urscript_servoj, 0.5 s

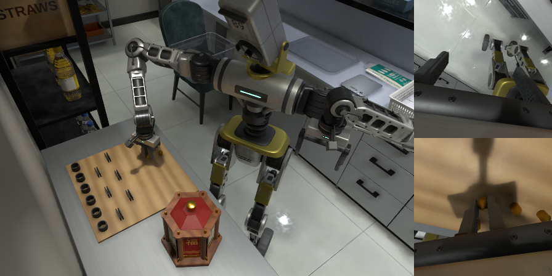R joints 83 92 -124 126 -117 57 39, 244 -376 41, 0 0 -100, 4 -100 0, 17. L joints 110 81 -70 143 125 -110 69, 220 271 354, 0 0 -100, 0 -100 0, 110. Torso joints 471. Base. Camera 925 259 1010, -65 -33 -69, -48 88 3
servoj([1.4430, 1.6094, -2.1673, 2.1953, -2.0464, 0.9971, 0.6870]) # right
rq_move(217) # right
servoj([1.9219, 1.4145, -1.2235, 2.4919, 2.1854, -1.9218, 1.2012]) # left
rq_move(0) # left
set_torso([0.471])
set_base([0.000, 0.000, 0.0000])

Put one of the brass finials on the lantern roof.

servoj([1.5566, 1.4350, -1.9890, 2.2756, -1.8644, 1.2460, 0.8500]) # right
rq_move(255) # right
set_base([0.000, 0.000, 0.0002])
